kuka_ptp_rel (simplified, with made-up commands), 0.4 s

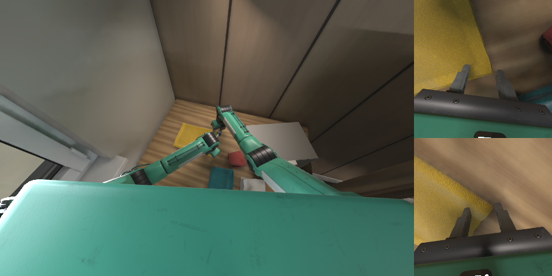R joints 41 -6 -28 40 21 -75 -7, 685 -41 828, 2 13 -99, 48 -87 -10, 45. L joints 25 9 -57 83 18 -83 11, 512 3 831, 16 -1 -99, -67 -74 -11, 49. Torso joints 856. Base. Head 3 58. Camera 125 4 1632, 53 3 -85, 5 -100 0

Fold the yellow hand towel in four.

R: PTP_REL {A1 0.78, A2 -0.69, A3 0.11, A4 -3.64, A5 0.06, A6 2.50, A7 -0.80}
L: PTP_REL {A1 -0.26, A2 -0.27, A3 -0.17, A4 -1.65, A5 -0.29, A6 1.56, A7 -0.23}
